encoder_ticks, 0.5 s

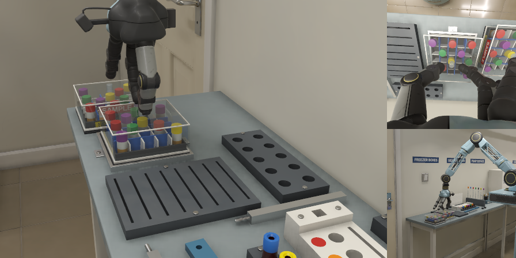R joints 6 45 30 111 -38 35 -38, 647 185 103, 0 -1 -100, 4 100 -1, 31, tips 0 -28 176, 30 124 157, 0 26 178, -30 121 160. Torso joints 592. Camera 439 -536 370, 36 84 -41, 92 -39 1
2111,2557,2386,3309,1612,2445,1617,31,0,-28,176,30,124,157,0,26,178,-30,121,160,592

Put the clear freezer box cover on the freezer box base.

2153,2480,2443,3318,1672,2512,1571,32,0,-28,176,30,124,157,0,26,178,-30,124,157,591
